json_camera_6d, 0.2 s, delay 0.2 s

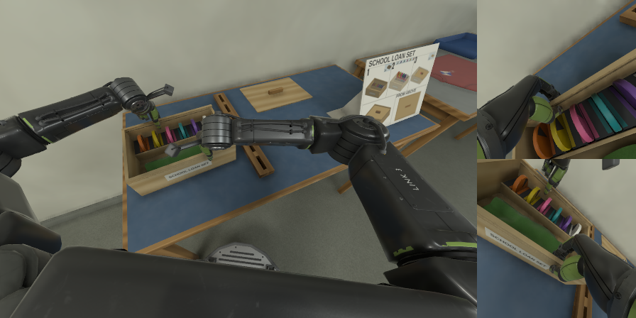R -102 -12 549, 0 59 81, -43 -73 53, 3, tips 14 38 124, 23 56 126, 6 56 125, -10 43 56, -22 42 51. L -323 -139 641, 2 59 81, 45 72 -53, 4, tips 14 -38 123, 23 -56 126, 6 -57 125, -10 -43 56, -22 -42 51. Base. Camera 518, 0 -59 -81
{"right": {"position": [-0.102, -0.012, 0.549], "rotation": [-0.901, 0.351, -0.256, -0.435, -0.726, 0.532], "gripper": 0.003, "thumb": [0.014, 0.038, 0.124], "index": [0.023, 0.056, 0.126], "middle": [0.006, 0.056, 0.125], "ring": [-0.010, 0.043, 0.056], "little": [-0.022, 0.042, 0.051]}, "left": {"position": [-0.323, -0.139, 0.641], "rotation": [0.892, -0.375, 0.251, 0.451, 0.718, -0.530], "gripper": 0.004, "thumb": [0.014, -0.038, 0.123], "index": [0.023, -0.056, 0.126], "middle": [0.006, -0.057, 0.125], "ring": [-0.010, -0.043, 0.056], "little": [-0.022, -0.042, 0.051]}, "base": [0.000, 0.000, 0.000]}

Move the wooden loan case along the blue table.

{"right": {"position": [-0.102, -0.013, 0.548], "rotation": [-0.900, 0.354, -0.254, -0.436, -0.722, 0.537], "gripper": 0.000, "thumb": [0.020, 0.078, 0.101], "index": [0.019, 0.035, 0.116], "middle": [0.005, 0.038, 0.114], "ring": [-0.011, 0.042, 0.056], "little": [-0.022, 0.042, 0.051]}, "left": {"position": [-0.322, -0.141, 0.639], "rotation": [0.893, -0.373, 0.251, 0.449, 0.715, -0.536], "gripper": 0.000, "thumb": [0.018, -0.074, 0.103], "index": [0.019, -0.034, 0.115], "middle": [0.005, -0.037, 0.115], "ring": [-0.010, -0.043, 0.056], "little": [-0.021, -0.042, 0.052]}, "base": [0.000, 0.000, 0.000]}
